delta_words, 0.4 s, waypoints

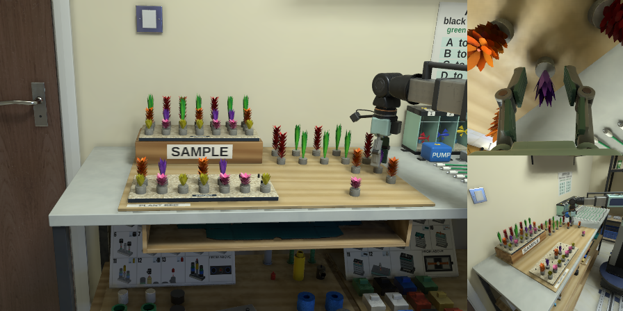R 451 399 1313, 0 100 0, 63 0 78, 48. Base. Camera 445, 1 29 96, 100 -3 0

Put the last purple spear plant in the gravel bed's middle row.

R up 1 tipaway 0 close 28 B499500500
